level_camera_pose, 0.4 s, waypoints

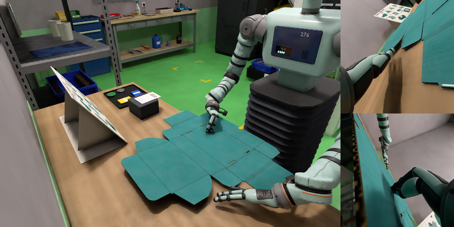R 148 544 745, -37 68 -63, 6 -66 -75, 0, tips 10 39 102, 18 40 105, 2 42 107. L 188 574 378, -31 95 -1, 93 30 -22, 25, tips 47 -87 63, 22 -121 81, 3 -129 85. Base. Camera 1355, -2 52 86, 100 4 0
R537636436463568437506434425000t500500500i500500500m500500500 L547644345469595499593530478025t500500500i500500500m500500500 B500500500

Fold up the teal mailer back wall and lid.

R537638436463569437506435425000t503501500i499495498m501495498 L537647349464593496591534475025t500500499
